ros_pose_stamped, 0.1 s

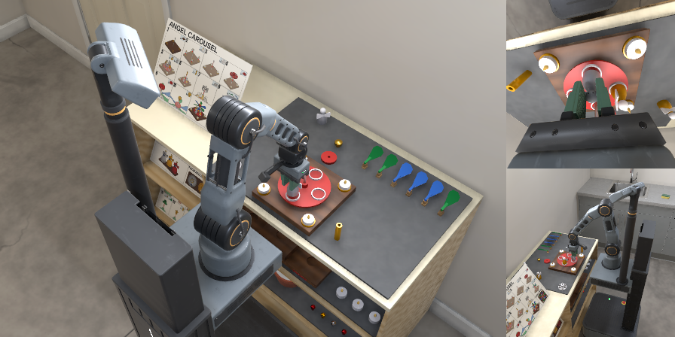R 361 25 133, -1 -1 -100, -1 100 -1, 19. Base. Camera -457 -639 1421, 46 46 -76, 69 -72 -2
pose: {position: {x: 0.3608, y: 0.0254, z: 0.1332}, orientation: {x: 0.006, y: -1.000, z: 0.007, w: 0.004}}
gripper: {position: 0.0194}
base: {forward: 0.0000, left: 0.0000, turn_left: 0.000}

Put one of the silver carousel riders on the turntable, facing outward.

pose: {position: {x: 0.3629, y: 0.0249, z: 0.1255}, orientation: {x: 0.002, y: -1.000, z: 0.005, w: 0.007}}
gripper: {position: 0.0145}
